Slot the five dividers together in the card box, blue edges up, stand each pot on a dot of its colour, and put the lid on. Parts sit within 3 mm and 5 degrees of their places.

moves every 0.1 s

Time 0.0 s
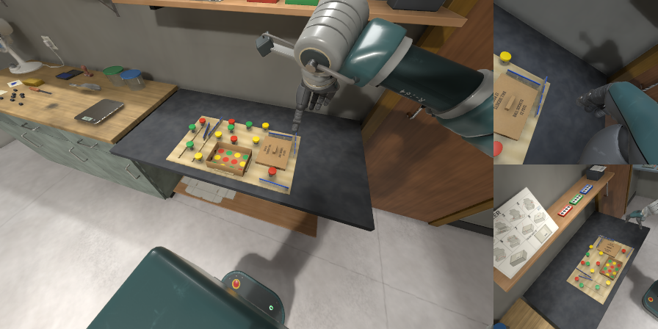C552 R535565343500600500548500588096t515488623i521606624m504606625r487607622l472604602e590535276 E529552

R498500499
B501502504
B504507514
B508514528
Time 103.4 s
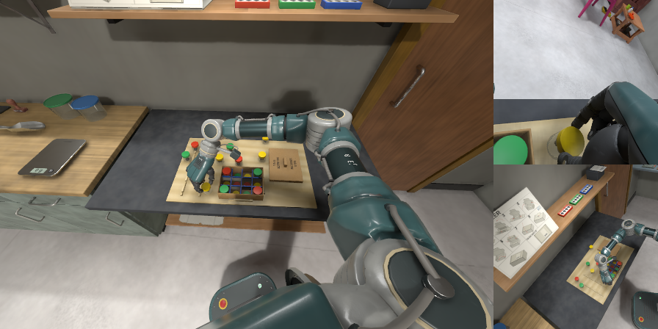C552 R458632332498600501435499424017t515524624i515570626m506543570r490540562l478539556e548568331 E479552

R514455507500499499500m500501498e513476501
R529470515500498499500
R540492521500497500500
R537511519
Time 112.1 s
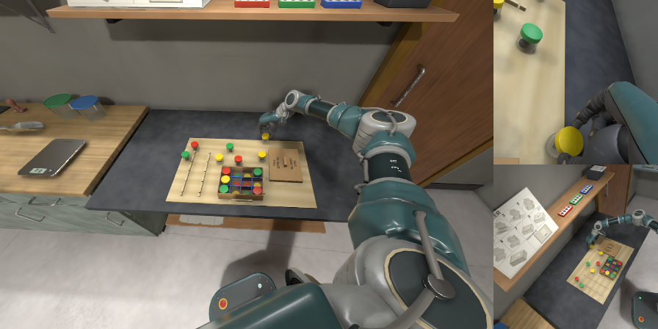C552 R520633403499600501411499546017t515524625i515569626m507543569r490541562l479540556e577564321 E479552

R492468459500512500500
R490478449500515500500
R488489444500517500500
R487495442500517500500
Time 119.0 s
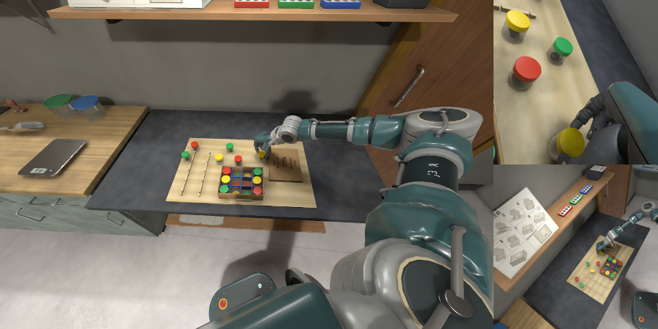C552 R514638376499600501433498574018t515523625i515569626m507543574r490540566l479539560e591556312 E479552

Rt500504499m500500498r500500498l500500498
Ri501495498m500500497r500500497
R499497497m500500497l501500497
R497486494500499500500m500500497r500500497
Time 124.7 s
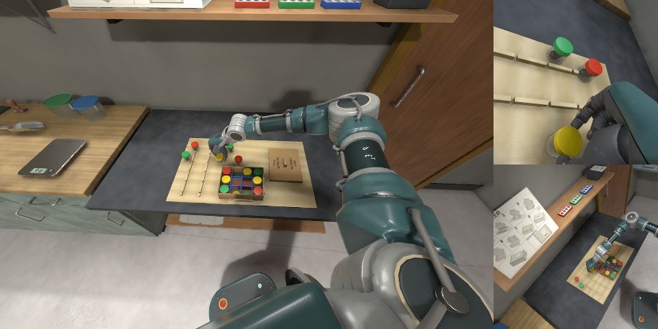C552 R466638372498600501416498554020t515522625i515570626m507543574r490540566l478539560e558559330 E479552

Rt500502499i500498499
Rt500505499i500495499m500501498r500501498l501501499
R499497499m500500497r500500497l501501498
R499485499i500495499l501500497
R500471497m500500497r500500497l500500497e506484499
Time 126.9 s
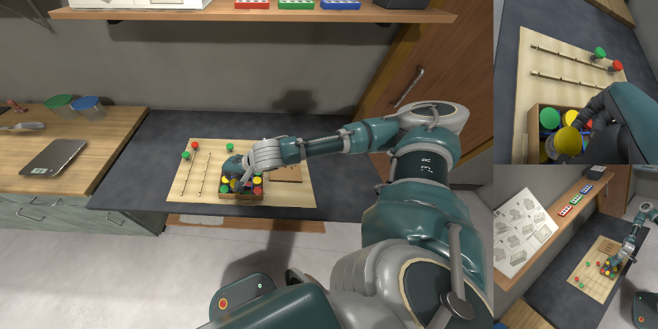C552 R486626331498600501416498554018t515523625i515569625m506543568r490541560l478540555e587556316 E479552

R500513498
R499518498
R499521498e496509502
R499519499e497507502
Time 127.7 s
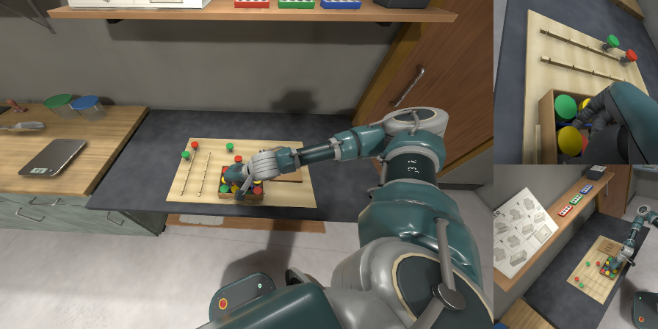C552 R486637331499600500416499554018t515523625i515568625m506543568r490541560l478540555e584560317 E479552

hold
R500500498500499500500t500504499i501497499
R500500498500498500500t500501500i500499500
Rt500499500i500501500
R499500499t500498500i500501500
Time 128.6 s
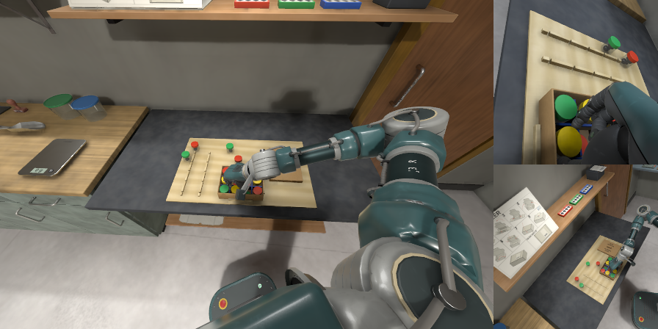C552 R486637331499600500415499553023t515520625i515571625m506543568r490541560l478540555e585560317 E479552

R500484499m500500501r500500501l500500501
R496474501t500501500i500501500m500500503r500500502l500499502
R482476512m500500502l501499503
R466484524m500500502r500500502l501499503
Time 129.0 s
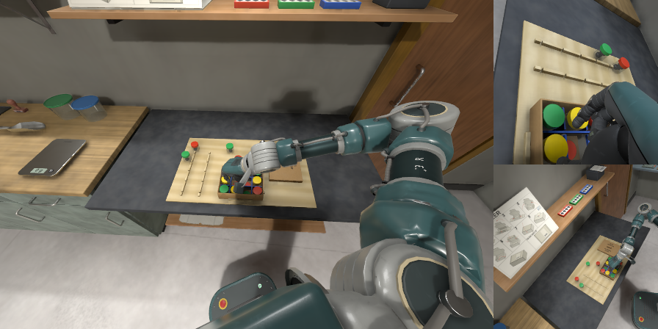C552 R485630332499600500415499553024t515520625i515573625m506543570r490541562l478540556e583556318 E479552

R456493532m500500502r500500502e458491526
R454497533r500500502l500500502
R455499533501501500500m500500502r500500502
R455499532m500500502
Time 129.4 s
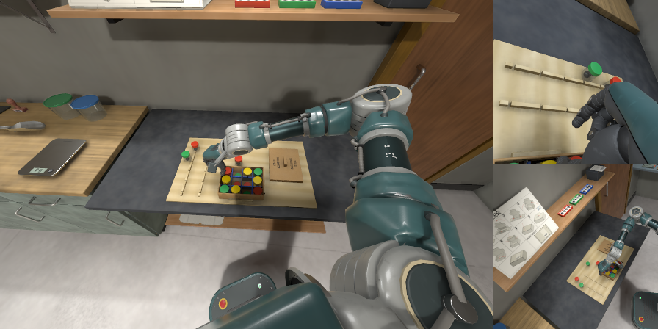C552 R468627345499600499415500553023t515520625i515573625m506543572r490541564l479539559e565553328 E479552

R455499532m500500502r500499501
R454499533e452499512
R454499533
R455500533
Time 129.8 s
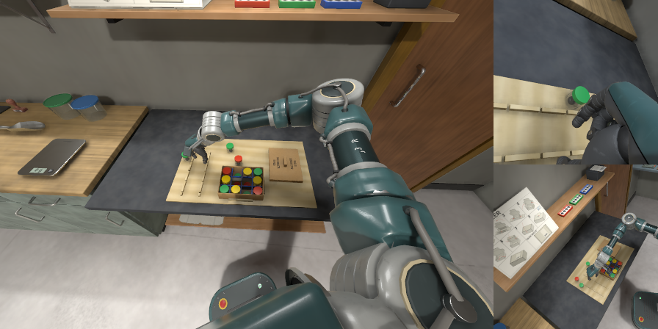C552 R449627359499600500416500554023t515520625i515573625m506543574r490540566l478539560e545554333 E479552

R456502532
R459505530501501500500
R468511523
R479516514
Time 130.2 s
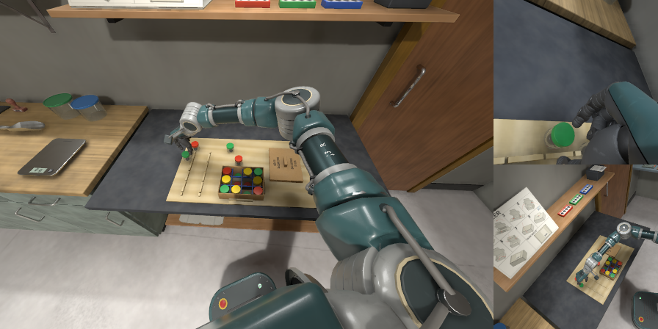C552 R430629374499600500416500554023t515520625i515573625m506543574r490540566l479539560e526559332 E479552

R490512507e482510497
hold
R500500499
hold
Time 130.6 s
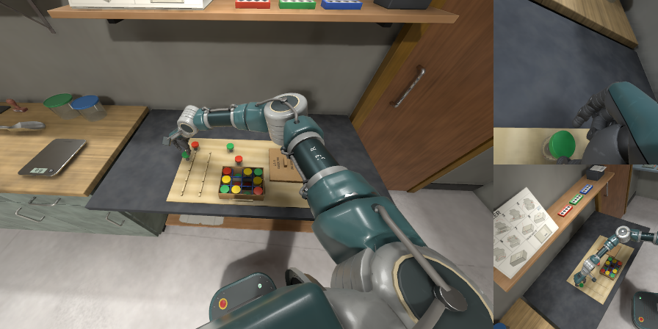C552 R427632376499600500416499554023t515520625i515573625m506543574r490540566l479539560e522561332 E479552

R500501498t500498500i500502500
R500505499
R500509499500500501500
R500511498
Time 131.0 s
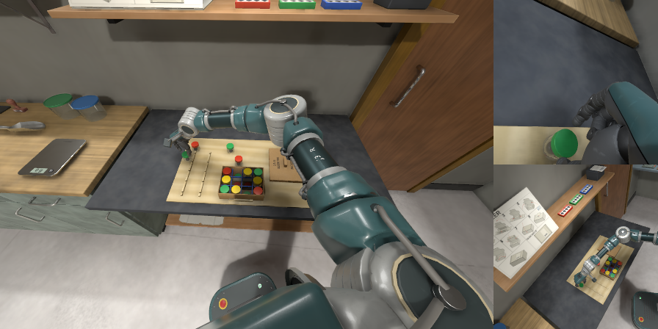C552 R427635376499600500416499554026t515519625i515575625m506543574r490540566l479539560e522563332 E479552

R500510498
R499506498
hold
hold
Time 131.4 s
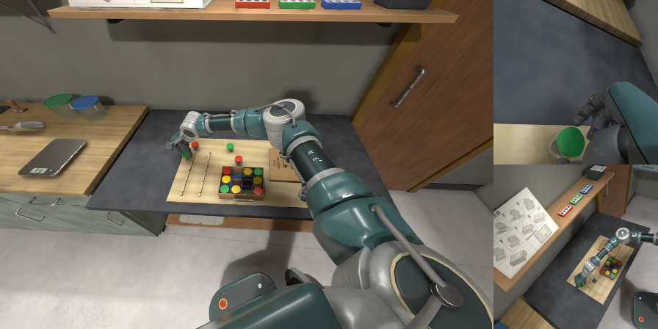C552 R427638376498600500416498554026t515518625i515575625m506543574r490540566l479539560e521565331 E479552

hold
R500500499t500506500i500496500
hold
Rt500506500i500496500
Rt500505500i500496500
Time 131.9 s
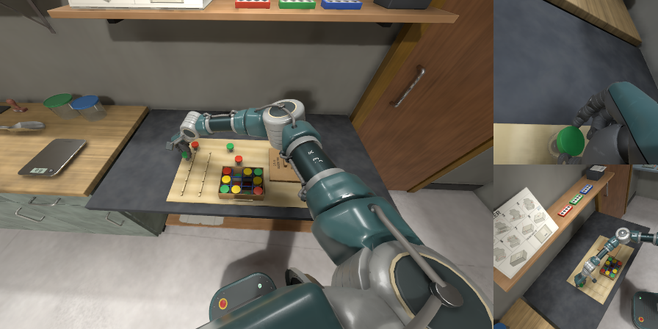C552 R427638376498600500416498554018t515524625i515572625m506543574r490540566l479539560e521565331 E479552

Rt500505500i500496500
Rt500502499i500498500
Rt501504498i501496499m500500498r500500498l500500498
R501498498t501504499m500500497r500500497
R505488496501501499500t500506499i500494499m500500497l501500497
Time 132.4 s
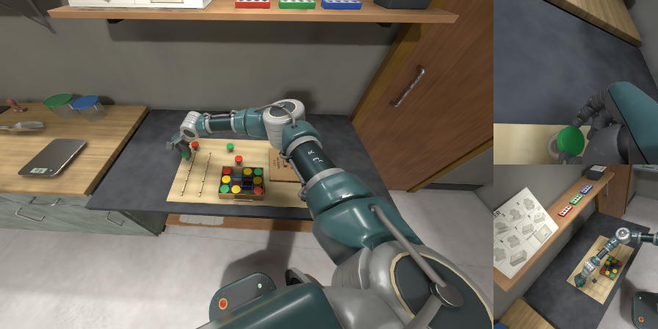C552 R427638376498600500416498554017t515525624i515571625m506543573r490540565l478539559e521565331 E479552

R513476494m500500497r500501498
R525468489500501500500r500501498l501501498e532474505
R537468484500502500500t501505499m500501498l500501498
R546477480500502500500
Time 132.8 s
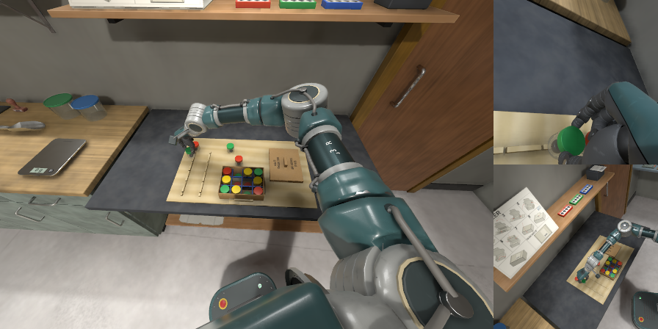C552 R437626372499600501417498556017t515526624i515571625m506543569r490541561l479540556e534555333 E479552

R550488477499502500500
R552496477499502500500
R552498477500502499500
R552500476500502499500e551496486
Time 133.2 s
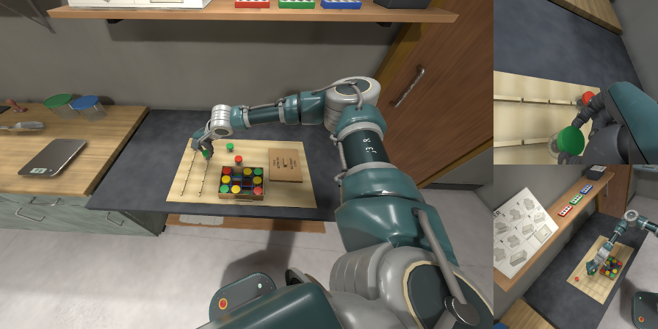C552 R455623364498600501419498558017t515525624i515571625m506544568r490541561l479540555e556552330 E479552

R551500476e549495483
R548501478499502500500
R544504480
R538506483499502499500
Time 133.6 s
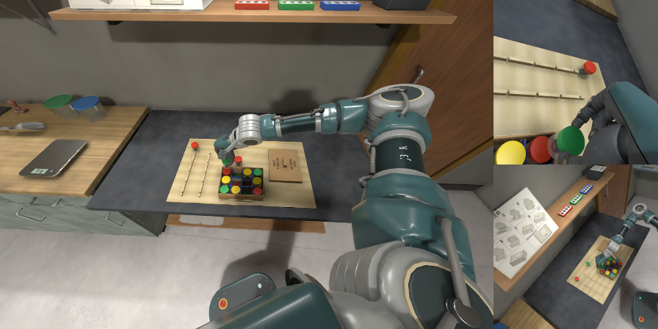C552 R478625355498600501421498561017t515525624i515571625m506544568r490541561l479540555e576552323 E479552

R529506486
R516504491t499505499i501495499r500500499
R505502496500500500500
R499500499
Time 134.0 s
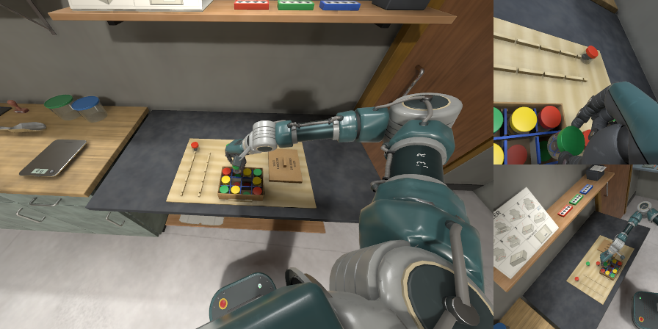C552 R487627351499600501421499561017t515526624i515571625m506544568r490541561l479540555e583553318 E479552

hold
hold
hold
R501501498
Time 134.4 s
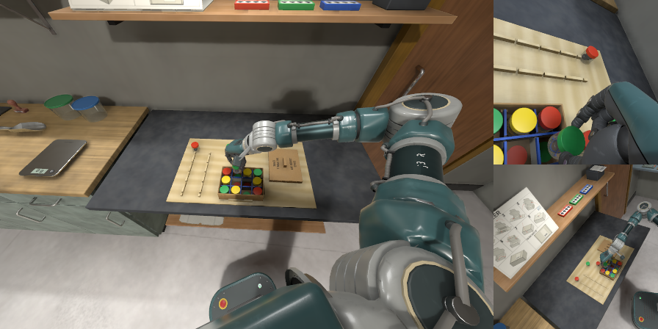C552 R487627351499600501421499562017t514526624i515571625m506544568r490541560l479540555e583553318 E479552

R501504498
R500512498
R500518499
R500521499
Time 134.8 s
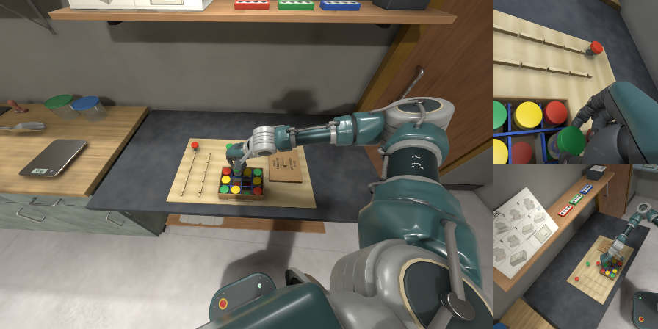C552 R487631351499600501421499562017t514526624i515571625m506544568r490541560l479540555e583555318 E479552

R500519498
R500514498
R500509499
hold
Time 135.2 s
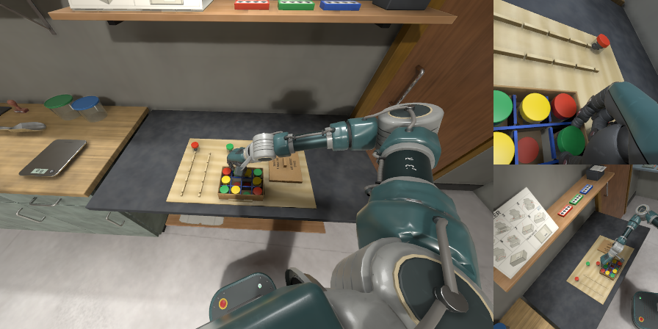C552 R487638351499600501421499562017t514526624i515571625m506544568r490541560l479540555e582559319 E479552

hold
hold
R499499498500499500500t501502500i500497500
R500499498500498500500t501500500i500499500
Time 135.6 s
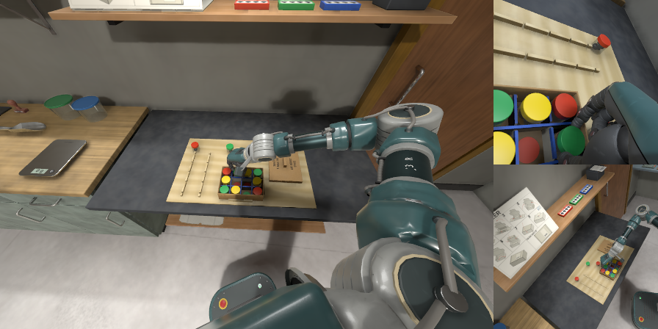C552 R487638351499600500421499561018t514525624i515571625m506544568r490541560l479540555e582559319 E479552

R500500499t500499500i500501500
Rt499499500i500502500
Rt499498500i500502500
hold
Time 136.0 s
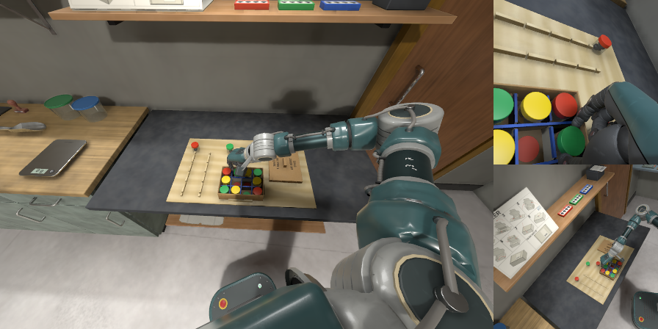C552 R487638351499600501420499560020t514523624i515573625m506544568r490541560l479540555e582559319 E479552

R499498499t500499500i500502500
R499495499
R499485499e501489500
R499476501500499500500e503485499
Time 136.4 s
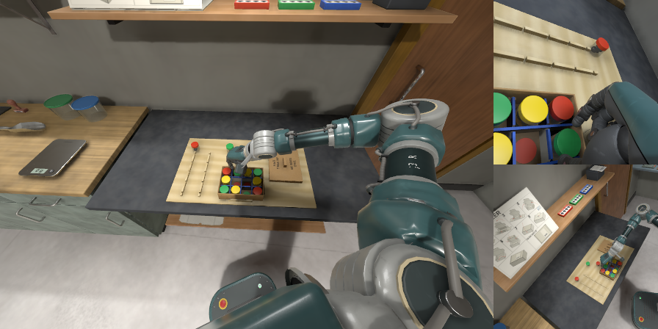C552 R487633351498600501420498560021t514523624i515574625m506544568r490541560l479540555e582556319 E479552

R497476510500495499500t500498500m500500501r500500501l500500501
R494483521500491499500t501498500i500499500m500500503r500500502l500499502
R489492535499486499500m500500504r500499503l500498503
R486498545499483500500m500500504r500499503
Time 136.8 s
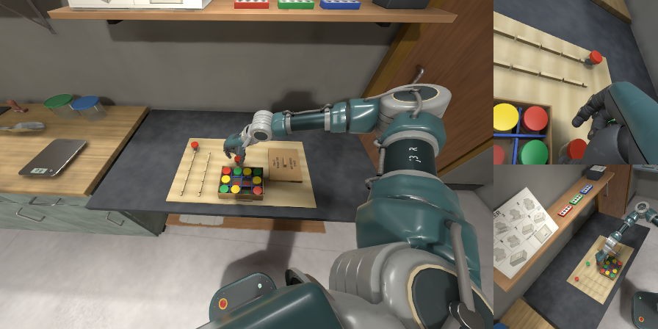C552 R485628360500600500414500550023t515521624i515574625m506544571r490540562l478539557e578550321 E479552

R485499551500481500500l500500502
R485500549501481500500m500500502r500500502
R487501542500482501500l501500501
R489505533500485501500l501500501
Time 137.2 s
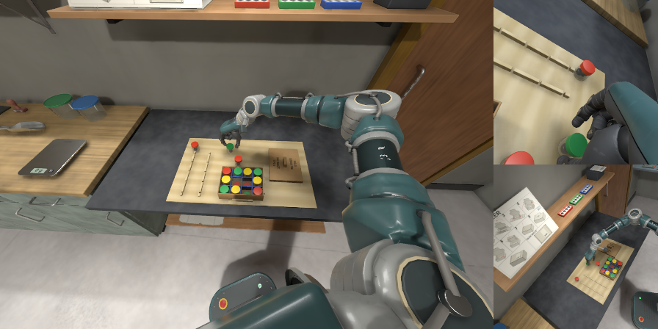C552 R479628380500600500404500526023t515521624i515574625m506544574r490540565l478539559e565557328 E479552

R492511525501490501500r500500501
R494515517
R497511509
hold
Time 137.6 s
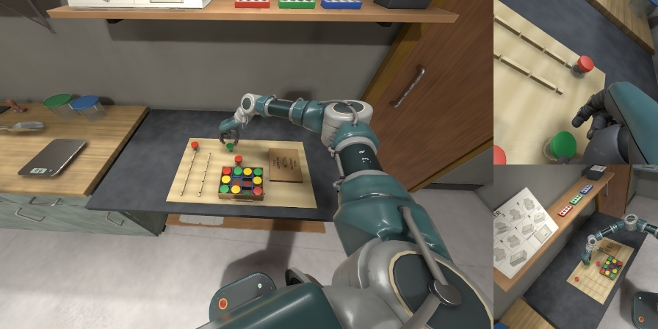C552 R477633389499600500402499518023t515521624i515574625m506544574r491540566l479539559e556564330 E479552

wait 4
R500499499
hold
hold
R499504500t500497500i500502500
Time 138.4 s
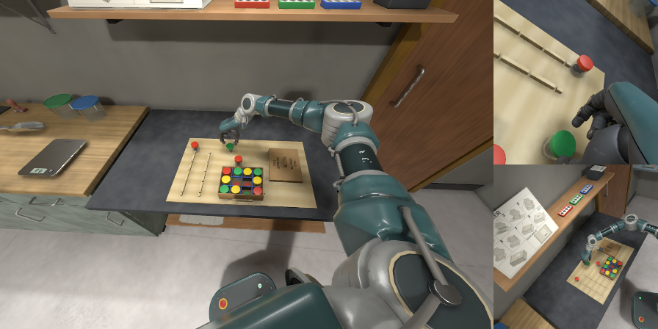C552 R477633389499600501402499518023t515521624i515574625m506544574r491540566l479539559e556564330 E479552

R499509501
R499511500
R500509499
R500505498
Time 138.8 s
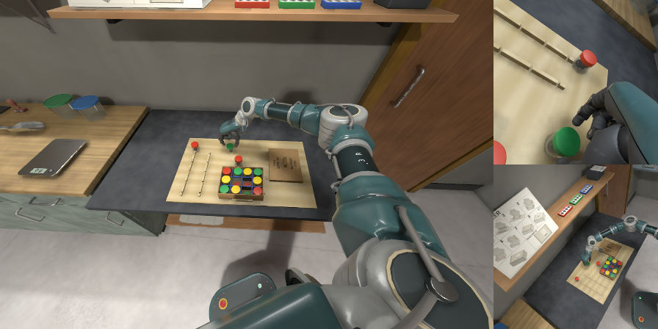C552 R477637390499600501402499518026t515518624i515576625m506544574r491540566l479539559e555566330 E479552

R499501498
hold
hold
hold
R500500498501501500500t501504500i500497500
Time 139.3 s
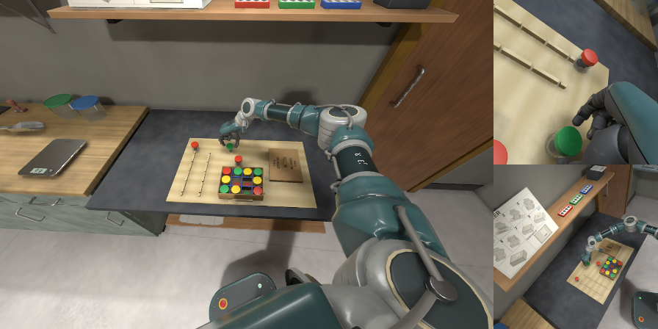C552 R477637390499600501402499518026t515518624i515576625m506544574r491540566l479539559e555567330 E479552

R500501498t501506500i500495500
Rt500506500i500495500
Rt500505500i500495500
Rt500504500i500495500
Rt500502499i500497499
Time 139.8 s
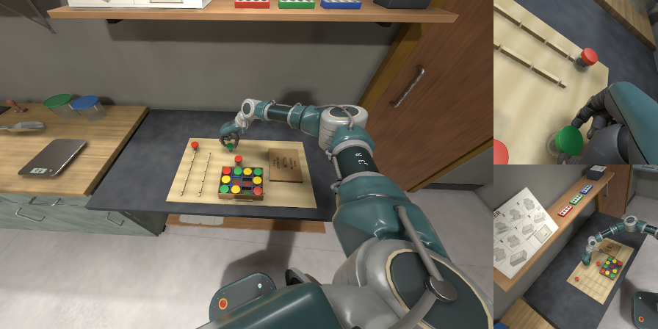C552 R477638390499600501402499519018t515524625i515571626m506544574r491540566l479539559e555567330 E479552

Rt500503499i500496499m500500497r500501498l500501498
R500497498t500506499i500494499r500500497l500500497e497497502
R501487494500498500500m500500497
R503474487500496500500m500500497r499500497l500500498
R507466475500493500500
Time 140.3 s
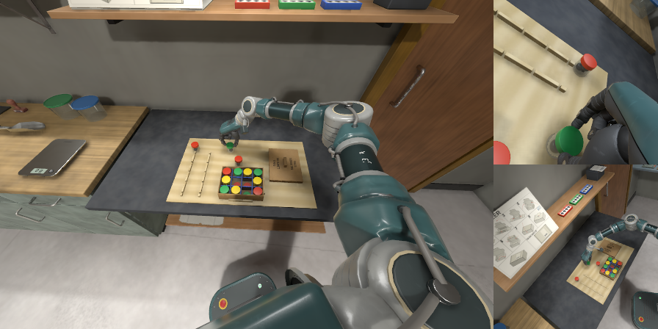C552 R478633387499600501401499516018t515524625i515570626m506544570r490540563l479539556e558563329 E479552

R511464465500490500500
R514474455500486500500e532487489
R516486450500483500500e530490488
R517496446500482499500
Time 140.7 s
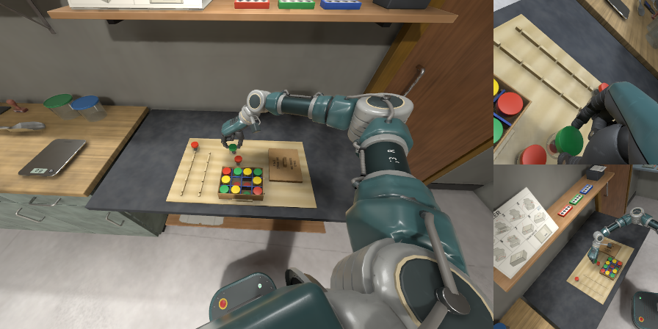C552 R483622371498600502400499498018t515524625i515570626m506544569r490540561l478540556e571557325 E479552

R517499445499482500500
R517501443499482500500
R517501444499482500500e525501484
R516503447500484500500e520499486
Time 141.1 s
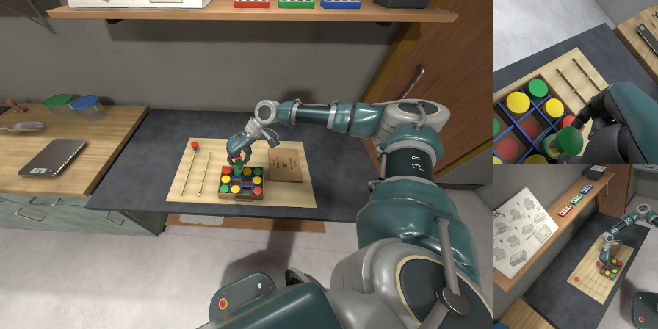C552 R490622348498600502404499472018t515524625i515570626m506544569r490540561l478540556e583557318 E479552

R514506452500486499500m500500499r500501499l500501499
R512508460499489499500
R509508468499491500500
R505505481
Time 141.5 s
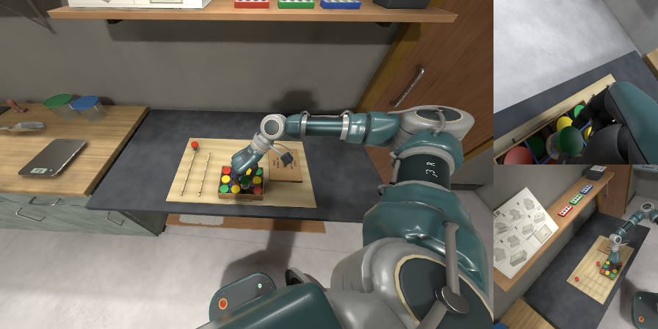C552 R496625332499600502410499457018t515524625i515570626m506544568r490541561l478541555e589557314 E479552

hold
hold
hold
hold
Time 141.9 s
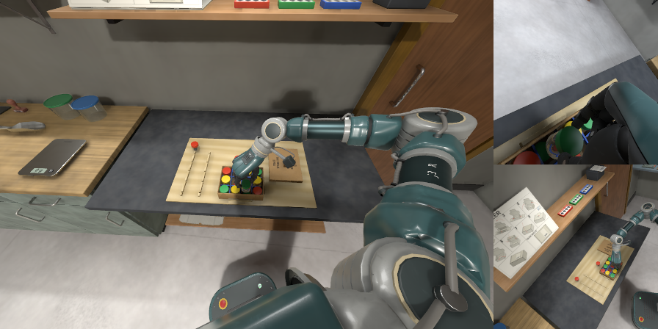C552 R496626330498600501410499455018t515524625i515570626m507544568r490541561l478541555e590558313 E479552

R500502499
R500505499499500500500
R500512499
R499518499
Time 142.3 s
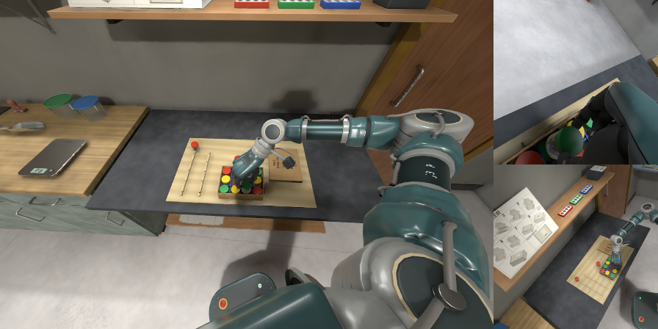C552 R496628330498600500411499455018t515524625i515570626m507544568r490541561l478541555e589559314 E479552

R500521499
R500519499
R500514499
R499509499
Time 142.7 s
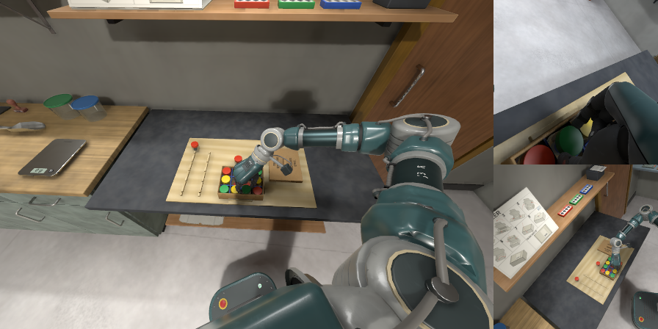C552 R496636330499600500410499456018t515524625i515570626m507544568r490541561l478541555e588562314 E479552

R499504499
hold
hold
R499500499501498500500t500503500i501497500e498496502
